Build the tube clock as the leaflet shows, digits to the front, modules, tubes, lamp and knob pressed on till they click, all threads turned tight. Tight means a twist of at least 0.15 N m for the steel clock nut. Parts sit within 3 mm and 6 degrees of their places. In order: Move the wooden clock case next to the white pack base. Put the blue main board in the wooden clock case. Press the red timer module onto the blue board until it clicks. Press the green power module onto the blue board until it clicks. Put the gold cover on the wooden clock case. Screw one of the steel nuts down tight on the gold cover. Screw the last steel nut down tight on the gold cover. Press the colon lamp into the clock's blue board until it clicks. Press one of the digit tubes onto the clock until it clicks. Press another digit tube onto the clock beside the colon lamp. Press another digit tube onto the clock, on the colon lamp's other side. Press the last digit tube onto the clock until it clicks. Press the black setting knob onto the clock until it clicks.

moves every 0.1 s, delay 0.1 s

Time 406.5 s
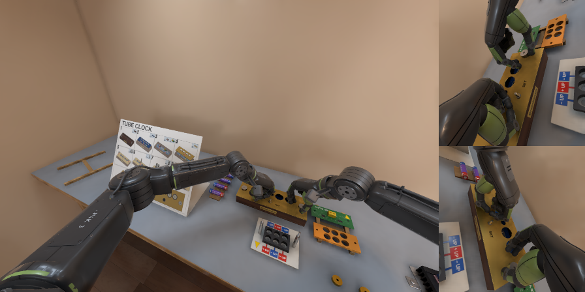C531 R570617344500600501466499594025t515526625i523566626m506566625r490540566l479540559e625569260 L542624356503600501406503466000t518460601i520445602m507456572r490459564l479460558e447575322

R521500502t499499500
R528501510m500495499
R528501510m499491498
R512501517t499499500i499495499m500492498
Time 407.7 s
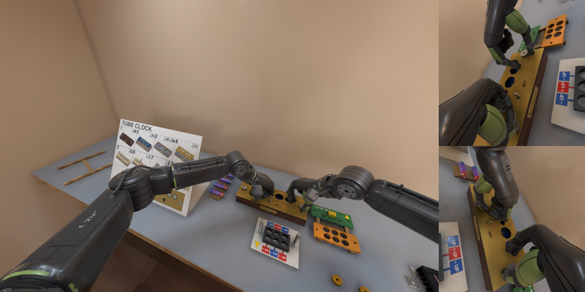C531 R571616345500600501466499594026t515525625i523566625m506566625r490540566l479540559e625568261 L542624356503600502406503466000t518460601i520445602m507456572r490459564l479460558e447575322

R501500496t499500500
Rt498498500
hold
R501500501
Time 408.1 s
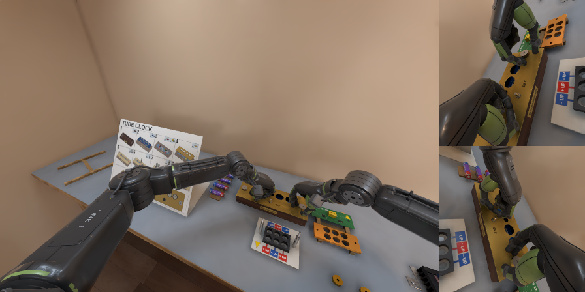C531 R571616342500600501466499594023t516528624i523566625m506566625r490540566l479540559e626568258 L542624356503600501406503466000t518460601i520445602m507456572r490459564l479460558e447575322

R510500500
R519500499499500500500
R525500501
R525501505m500495499
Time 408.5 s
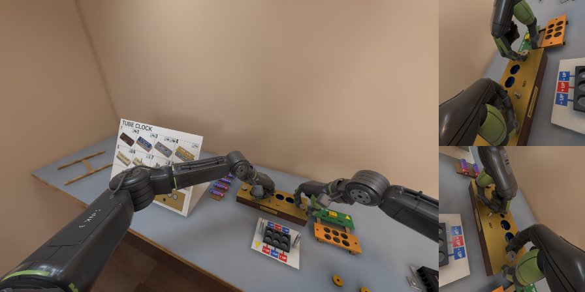C531 R576616341499600501466499594028t516527624i524569626m506571626r490540566l479540559e627568256 L542624356503600501406503466000t518460601i520445602m507456572r490459564l479460558e447575322

R511501516i499494499m500496499
R490501523i499492498m500499500
R480500515
R481500501i501500500
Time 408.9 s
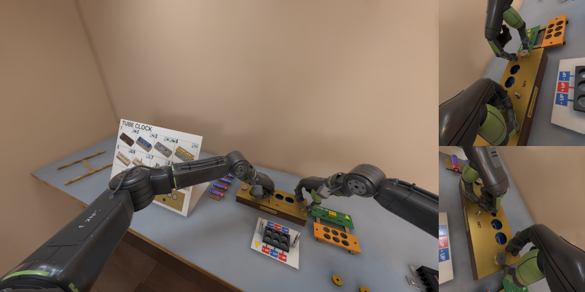C531 R578616348499600500466500594024t515526624i523565625m506566625r490540566l479540559e625569259 L542624356503600502406503466000t518460601i520445602m507456572r490459564l479460558e447575322

R481500495i500501500e498497504
R479500494t507504500
R484499483t511507500i500501500
R495499473t511511499
